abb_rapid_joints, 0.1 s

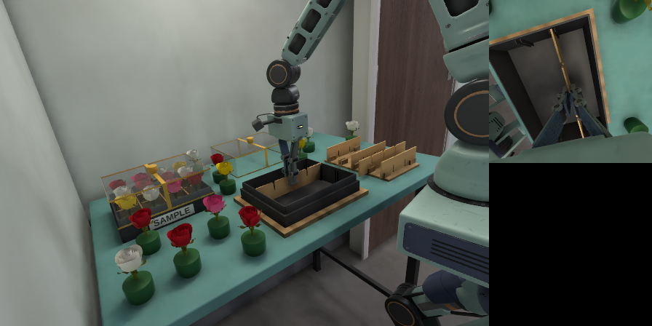R joints 4 18 16 123 -8 39 -63, 413 69 52, 0 0 -100, 99 -17 0, 2. Torso joints 294. Base. Camera -42 590 371, 73 -58 -35, -66 -75 -12
MoveAbsJ [3.6,18.1,15.7,123.3,-7.6,39.3,-63.3], vmax, fine, tool0;
g_MoveTo 2.0;
Set_torso [294.1];
Set_base [0.0,0.0,0.0];

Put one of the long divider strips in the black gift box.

MoveAbsJ [3.5,18.7,15.5,123.5,-7.9,38.5,-63.0], vmax, fine, tool0;
g_MoveTo 20.0;
